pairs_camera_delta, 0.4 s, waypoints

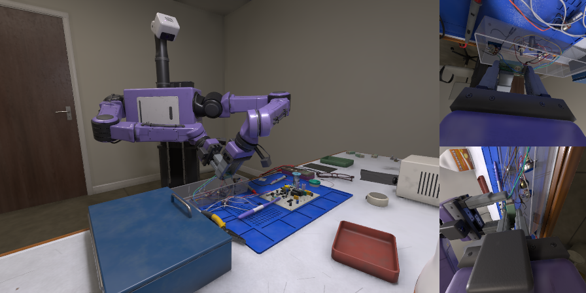R 16 86 709, 54 66 -52, -39 74 55, 16. L 21 87 687, -42 74 52, -71 9 -70, 54. Camera 294, -1 -98 -19

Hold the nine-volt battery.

R: position x=+0 y=+0 z=-1 rotation rx=+0.0 ry=+0.3 rz=-0.1 grip=-16 | L: position x=-1 y=+0 z=+0 grip=+10
